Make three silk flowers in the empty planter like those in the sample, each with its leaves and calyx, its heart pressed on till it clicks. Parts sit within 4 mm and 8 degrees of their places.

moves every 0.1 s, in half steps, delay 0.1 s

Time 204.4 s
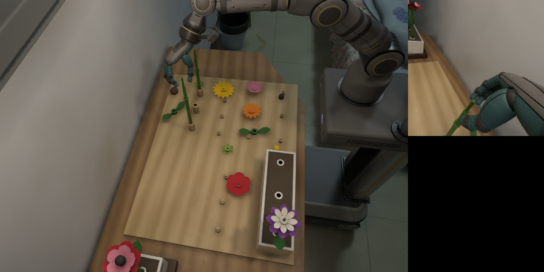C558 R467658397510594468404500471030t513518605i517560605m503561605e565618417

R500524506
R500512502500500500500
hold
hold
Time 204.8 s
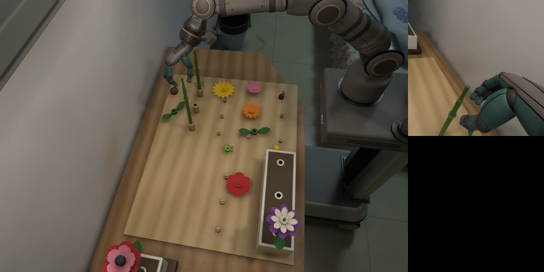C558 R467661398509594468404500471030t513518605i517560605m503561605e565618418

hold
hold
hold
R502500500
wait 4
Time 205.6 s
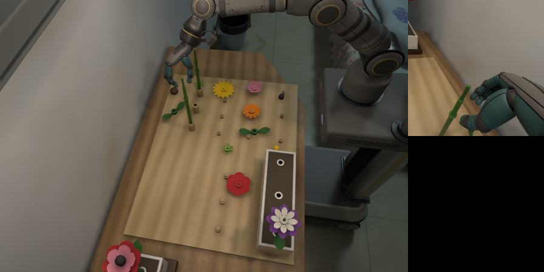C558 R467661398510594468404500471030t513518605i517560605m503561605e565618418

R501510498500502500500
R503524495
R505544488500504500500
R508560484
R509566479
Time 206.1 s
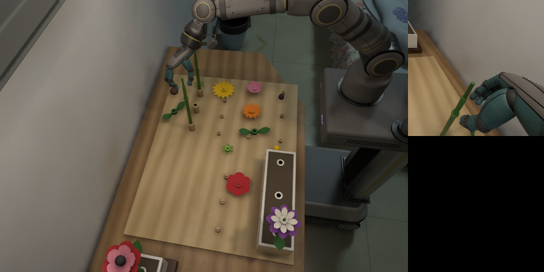C558 R468667396509594468404500473030t513518605i517560605m503561605e566617417

R507562480
R506550484
R503536489
R502520493
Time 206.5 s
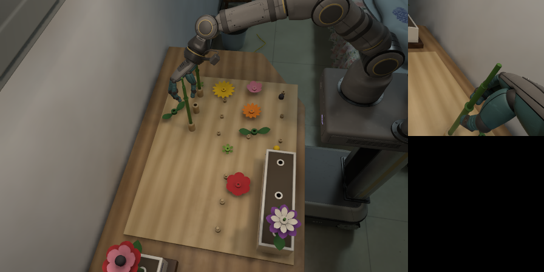C558 R469675393509594468404500473030t513518605i517560605m503561605e566617416

R501508498
hold
hold
hold
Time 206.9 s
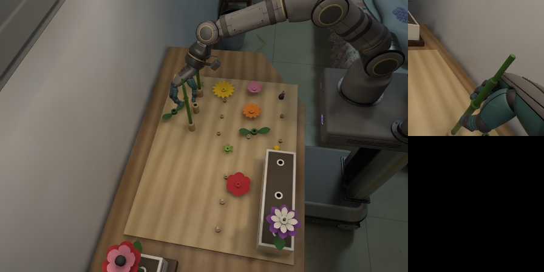C558 R469677393509594468404500473029t513519605i517560605m503561605e566617416

Rt500505500i500495500m500495500
hold
Rt500505500i500494500
Rt500505500i500494500m500495500
Rt500504500i500494500m500495500
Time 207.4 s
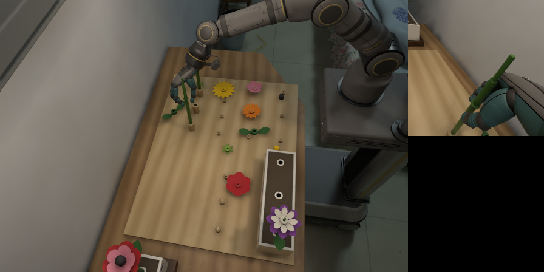C558 R469677393509594468404500473018t513524605i517554606m503556605e566617416

Rt500505500i500494500m500495500
Rt500505500i500494500m500495500
R500500502t500505500i500494500m500495500
Rt500505500i500493500m500495500
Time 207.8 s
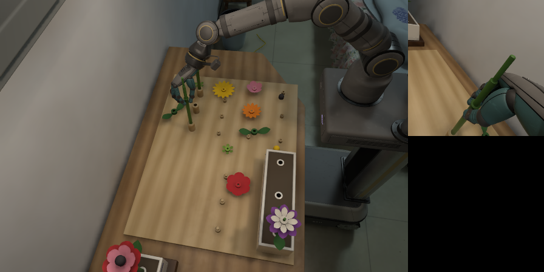C558 R469677393509594468404500473007t513529605i517547606m503549605e566617416

Rt500500499i500499499m500497500
Rt500505498i500496498m500500499
hold
R500494500i500497499
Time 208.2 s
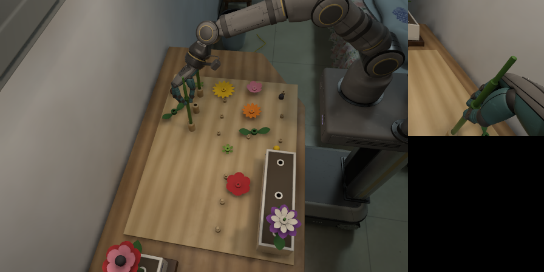C558 R469677393509594468404500473006t513529605i518545605m503549605e566617416

R500486500m500499500
R500474500
R500462502
R500448502
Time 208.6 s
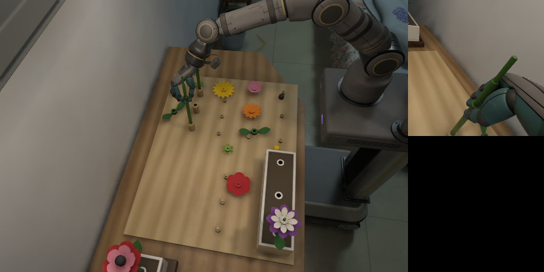C558 R469673393509594468404500473006t513529604i518546605m503549605e566616416

R500432502
R500428502
R500438502
R500458502
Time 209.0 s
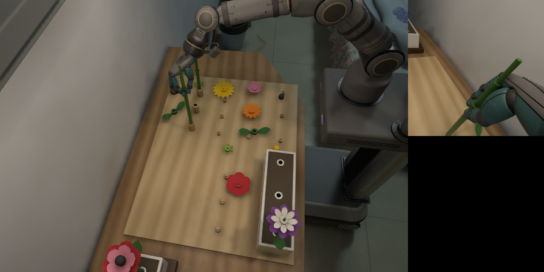C558 R469662393509594468404500473006t513529604i518546605m503549605e568615416

hold
hold
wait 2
R505488497
R515478486
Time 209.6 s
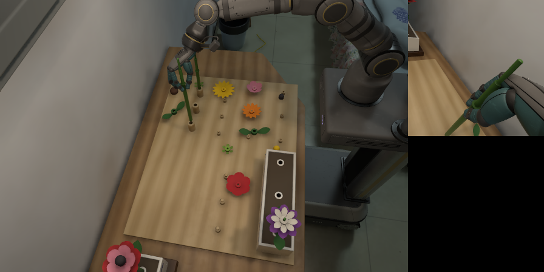C558 R469661393509594468404500473006t513529604i518546605m503549605e568615415

R536464462
R555460439
R574458418502498501500
R586462406
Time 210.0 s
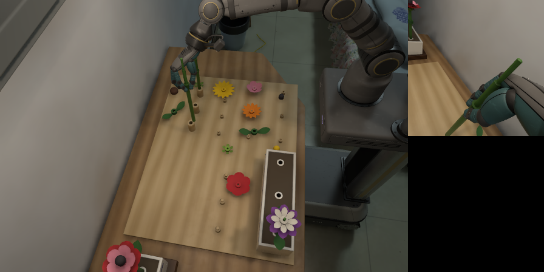C558 R475655386509594468404500473005t513529604i518546605m503549605e575608412

R591464401502496501500
R592468399502496500500
R592472397502496500500
R592474397504496499500
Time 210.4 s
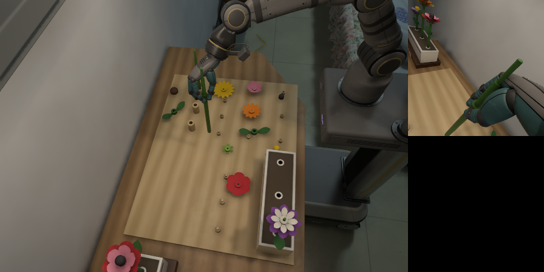C558 R491649367509595470404499471005t513529604i518546605m503549605e588600408

R594476396504496501500t502504499
R594478396
R594480398502496501500
R592482399502496501500
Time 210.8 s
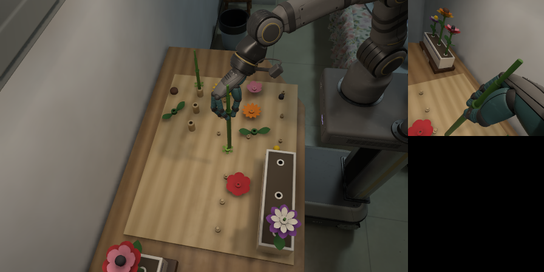C558 R505646351508596472405499470005t514529604i518546605m503549605e598597406

R592484397
R592486397502496500500
R592492397502496500500
R587498404
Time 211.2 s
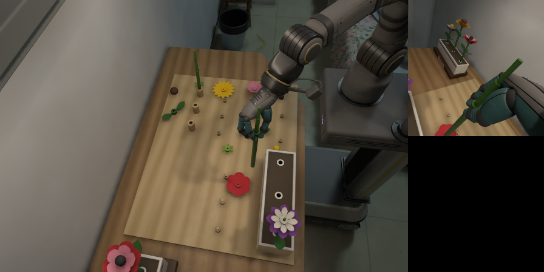C558 R522644331509596473405500468005t514529604i518546605m503549605e602596404

R571512422
R552524444500498500500
R528534470
R512536489t499504499m500498499
